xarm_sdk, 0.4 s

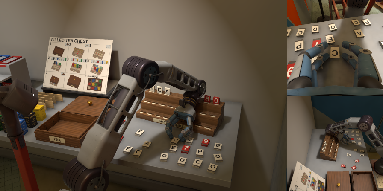R 667 -235 808, -81 17 -56, 20 98 0, 34, tips 18 -25 147, 18 25 147, -18 25 147, -18 -25 147. Base. Camera -333 -499 1510, 83 34 -44, 35 -94 -6
arm.set_servo_cartesian([666.6, -234.9, 807.8, 179.9, -55.9, 168.6])
arm.set_gripper_position(229)
arm.move_thumb(18.4, -24.9, 146.7)
arm.move_index(18.4, 25.0, 146.7)
arm.move_middle(-18.4, 25.3, 146.7)
arm.move_ring(-18.4, -25.0, 146.9)
base.move(0.0, 0.0, 0.0)

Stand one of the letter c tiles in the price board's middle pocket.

arm.set_servo_cartesian([666.7, -235.0, 807.8, 180.2, -56.6, 168.4])
arm.set_gripper_position(154)
arm.move_thumb(18.4, -17.9, 146.8)
arm.move_index(18.4, 18.0, 146.7)
arm.move_middle(-18.4, 18.3, 146.7)
arm.move_ring(-18.4, -16.9, 146.8)
base.move(0.1, 0.2, 0.0)
